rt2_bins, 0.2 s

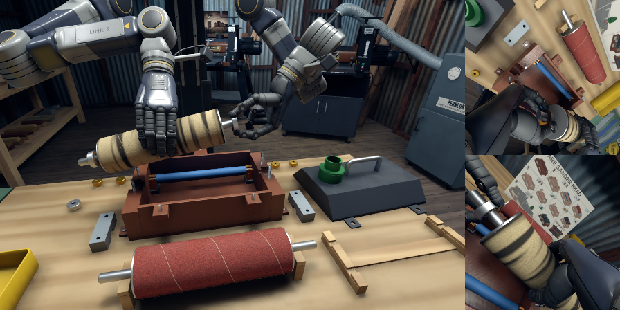R 450 -65 173, 1 -10 -100, 100 4 1, 65, tips 16 8 124, 21 88 125, 4 89 126, -12 89 122, -27 85 109. L 451 83 208, 0 -98 -21, -9 -21 97, 24, tips 26 -26 124, 24 -66 125, 5 -65 124, -10 -43 56, -22 -42 51. Base. Camera 931 -14 397, -86 16 -48, 18 98 0

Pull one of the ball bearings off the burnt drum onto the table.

0 128 128 128 128 128 128 121 128 128 128 128 128 128 128 128 128 128 128 128 128 128 128 128 128 128 130 75 116 233 125 129 128 127 129 127 128 128 128 128 128 128 128 128 128 128 128 128
